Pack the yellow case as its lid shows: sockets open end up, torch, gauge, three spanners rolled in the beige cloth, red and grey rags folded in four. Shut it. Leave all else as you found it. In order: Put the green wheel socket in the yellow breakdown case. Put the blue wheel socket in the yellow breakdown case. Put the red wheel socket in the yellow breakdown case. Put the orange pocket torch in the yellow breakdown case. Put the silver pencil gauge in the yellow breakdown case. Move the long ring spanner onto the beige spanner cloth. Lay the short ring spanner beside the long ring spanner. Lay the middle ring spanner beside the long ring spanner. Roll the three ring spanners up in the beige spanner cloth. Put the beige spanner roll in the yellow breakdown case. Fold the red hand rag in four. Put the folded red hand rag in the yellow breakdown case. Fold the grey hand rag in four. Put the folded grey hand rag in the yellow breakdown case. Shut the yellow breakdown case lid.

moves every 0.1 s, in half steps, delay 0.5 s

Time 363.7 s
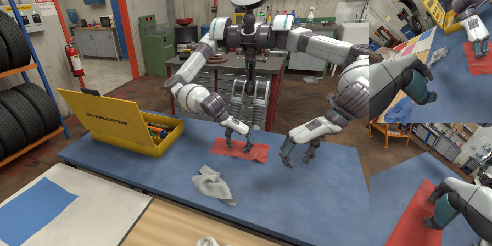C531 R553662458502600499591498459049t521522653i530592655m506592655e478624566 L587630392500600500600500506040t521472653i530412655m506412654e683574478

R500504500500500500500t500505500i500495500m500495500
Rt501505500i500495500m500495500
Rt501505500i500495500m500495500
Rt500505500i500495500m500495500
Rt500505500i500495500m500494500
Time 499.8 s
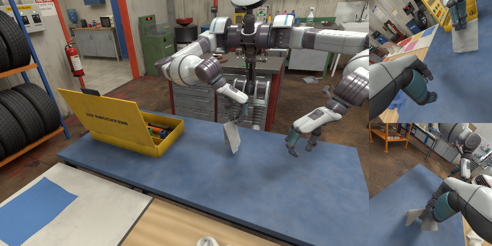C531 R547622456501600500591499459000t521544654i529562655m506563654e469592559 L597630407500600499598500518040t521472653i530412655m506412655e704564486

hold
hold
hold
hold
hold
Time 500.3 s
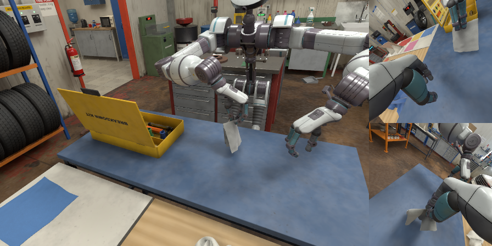C531 R547622456501600500591499459000t521544654i529562655m506563654e469592559 L597630407500600499598500518040t521472653i530412655m506412655e704564486

hold
hold
hold
hold
hold
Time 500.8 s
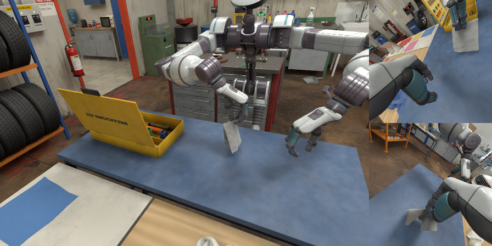C531 R547622456501600500591499459000t521544654i529562655m506563654e469592559 L597630407500600499598500518040t521472653i530412655m506412655e704564486

hold
R494494505501502502500e492488503
R483486510501504502500e482486513 Le497494500
R464472519500510500500e470484527
R450464527499514498500e463484537
R442458533500516500500e457480547
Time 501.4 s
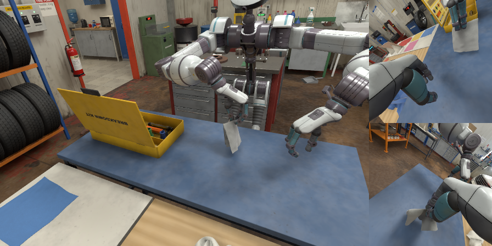C531 R547622456501600500591499459000t521544654i529562655m506563654e469592559 L597630407500600499598500518040t521472653i530412655m506412655e704564486

R442458536500516500500e459480548
R439462535500516500500e458480551
R436466535501518502500
R433474537503520500500
R431478538503522500500
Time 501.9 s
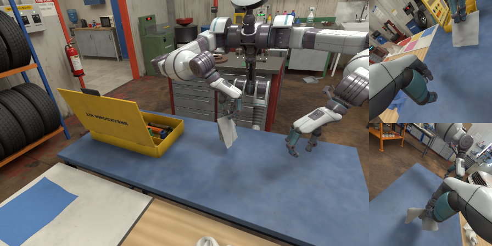C531 R538615461500600500587500451000t521544654i529562655m506563654e461588566 L597630407500600499598500518040t521472653i530412655m506412655e704563486

R431486541504522502500
R430488540504522502500e464482562
R431488538502522503500
R430486540502522503500
R430488540502522503500
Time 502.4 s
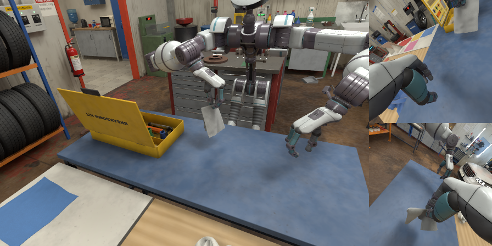C531 R522607471500600500577500437000t521544654i529562655m506563654e451584581 L597630407500600499598500518040t521472653i530412655m506412655e704563486

R430490540504524502500
R429490538504524502500e477484562
R429490538504522502500e478480564
R429494538504522502500
R427498536504524502500
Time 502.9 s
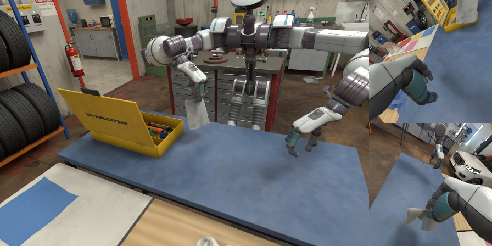C531 R504604481498600503563503423000t521544654i529562655m506563654e442580597 L597630407500600499598500518040t521472653i530412655m506412655e704563486

R426498535504524502500
R426498535504524502500
R426500535504524502500
R427502536504524502500
R427500536506524501500e492488553
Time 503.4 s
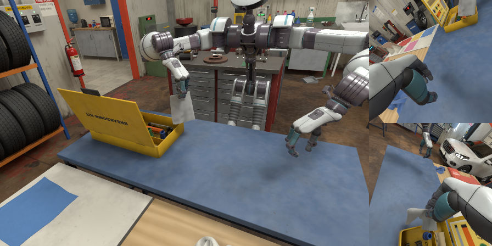C531 R487603491498600506548506412000t521544654i529562655m506563654e438577609 L597630407500600499598500518040t521472653i530412655m506412655e704563486

R426500535506524501500e494488552
R426498535504524502500e494486549
R426502535504524502500
R425500536504524502500
R423498534504524502500
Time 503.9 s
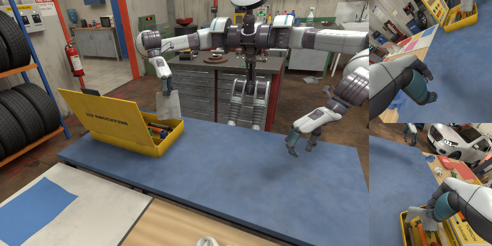C531 R469602500498600509528510404000t521544654i529562655m506563654e435576623 L597630407500600499598500518040t521472653i530412655m506412655e704563486

R426500535504524502500
R426500535504524502500
R426500535504524502500
R426502535506524501500e501488534
R426504535506524501500
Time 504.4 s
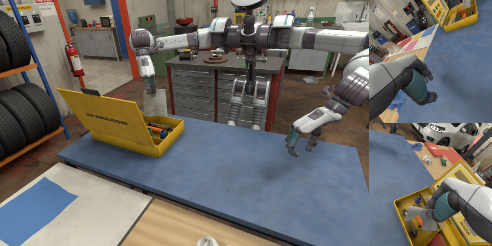C531 R448602510500599513504513401000t521544654i529562655m506563654e434573637 L597630407500600499598500518040t521472653i530412655m506412655e704563486

R425502533506524501500
R425508530504524499500
R424510529504522499500
R423514530507522500500
R424514529507522500500
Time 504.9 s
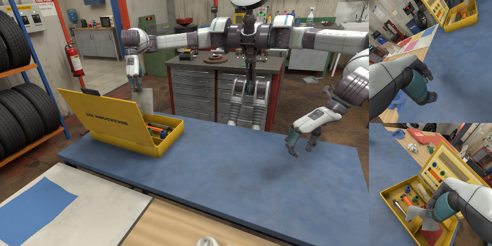C531 R431603519503599517485517403000t521544654i529562655m506563654e434572644 L597630407500600499598500518040t521472653i530412655m506412655e704563486

R427514526507522500500
R433512524507520500500e500494500
R450510517504514499500
R468506511503510500500
R486502505
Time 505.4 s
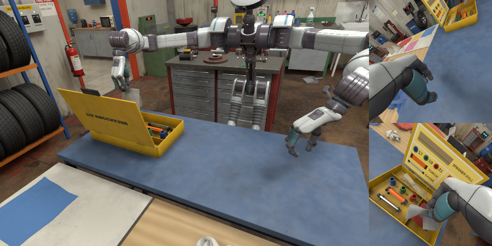C531 R411605527508598520466522409000t521544654i529562655m506563654e434572649 L597630407500600499598500518040t521472653i530412655m506412655e704563486

hold
hold
hold
hold
hold
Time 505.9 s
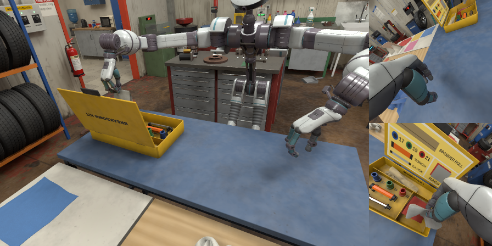C531 R398608532513597523454526415000t521544654i529562655m506563654e434571649 L597630407500600499598500518040t521472653i530412655m506412655e704563486

hold
hold
hold
hold
hold
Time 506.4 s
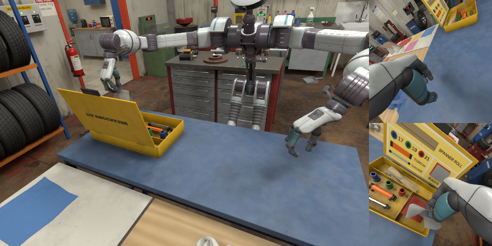C531 R398607532512597523454526415000t521544654i529562655m506563654e434571649 L597630407500600499598500518040t521472653i530412655m506412655e704563486

hold
hold
hold
R501504504
R503506508
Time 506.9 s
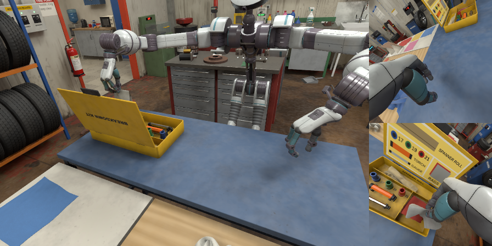C531 R398607532512597523454526415000t521544654i529562655m506563654e434571649 L597630407500600499598500518040t521472653i530412655m506412655e704563486

R505512514
R506514518
R505520524
R506520525
R509520526
R509518526
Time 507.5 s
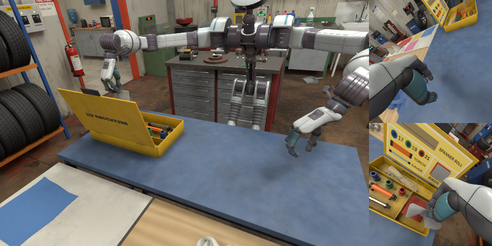C531 R398608533512597523454526415000t521544654i529562655m506563654e434571650 L597630407500600499598500518040t521472653i530412655m506412655e704563486

R509516526
R509514526
R508512524
R509512523
R509512523
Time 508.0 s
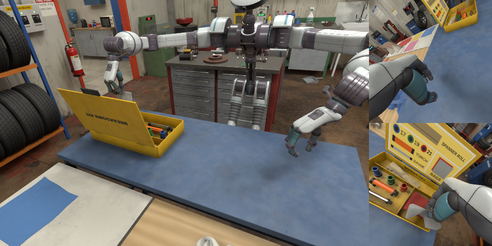C531 R400613539512597523454526415000t521544654i529562655m506563654e435572658 L597630407500600499598500518040t521472653i530412655m506412655e704563486

R508512521
R506514515
R504516509
R502518506
R502518503
